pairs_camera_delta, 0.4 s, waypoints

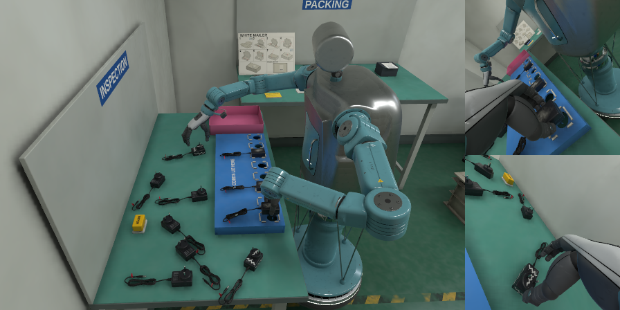R -161 -65 1438, 0 82 57, -92 22 -32, 76, tips 15 1 124, 21 92 125, 4 92 126. L 130 174 1057, -1 82 58, 4 58 -81, 33, tips 15 -23 124, 20 -70 125, 4 -71 126. Base. Camera 838, 0 -82 -57

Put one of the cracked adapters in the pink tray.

R: position x=+0 y=+34 z=+24 grip=+1 thumb thumb_x=+0 thumb_y=+0 thumb_z=+0 index index_x=+0 index_y=+0 index_z=+0 middle middle_x=+0 middle_y=+1 middle_z=+0 | L: position x=-1 y=+11 z=+9 grip=-15 thumb thumb_x=+2 thumb_y=-28 thumb_z=-8 index index_x=+0 index_y=+19 index_z=-5 middle middle_x=+0 middle_y=+11 middle_z=-3 | base forward=+0 left=+0 turn_left=+0.0
